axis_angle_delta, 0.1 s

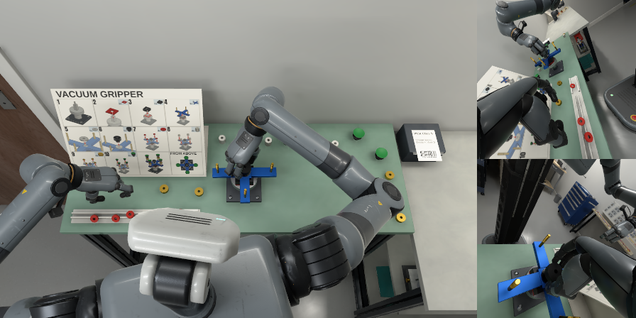R 418 -185 141, 1 -1 -100, -51 86 -1, 38, tips 17 19 123, 26 74 125, 6 73 124, -13 40 67. L 417 184 153, -1 0 -100, -9 100 1, 23, tips 17 -19 108, 26 -74 109, 6 -43 75, -13 -40 66. Camera -39 -46 1141, 43 -12 -89, -25 -97 0

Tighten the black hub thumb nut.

right position: 0.0 0.0 0.0; gripper: 2.9; thumb: 0.0 0.5 0.0; index: 0.0 -0.6 0.0; middle: 0.0 -0.6 0.0; ring: 0.0 0.0 -0.1
left position: 0.0 0.0 0.0; gripper: 2.3; thumb: 0.0 0.0 0.0; index: 0.0 0.0 0.0; middle: 0.0 0.0 0.0; ring: 0.0 0.0 0.0
